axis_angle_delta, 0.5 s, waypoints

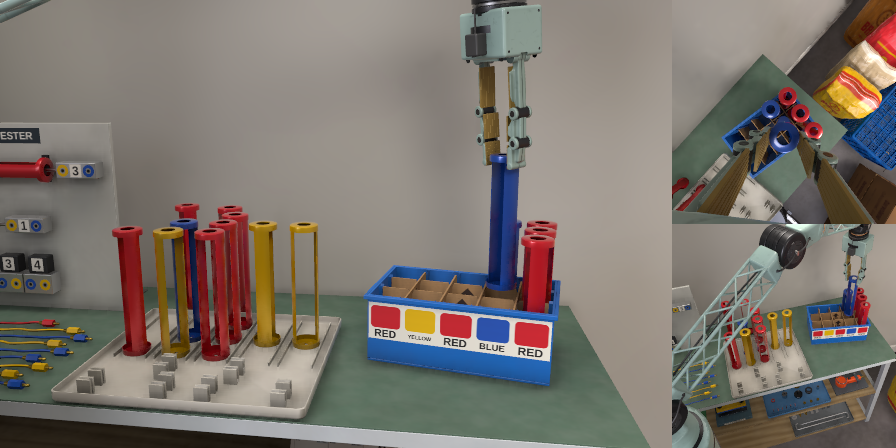R 1109 -59 1189, 10 0 -100, 0 -100 0, 53. Base. Camera 374 -948 1311, 41 89 -22, 91 -42 -1

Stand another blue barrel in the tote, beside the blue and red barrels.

position: -0.1 0.0 -7.9; gripper: 4.7
base: 0.0 0.0 0.0
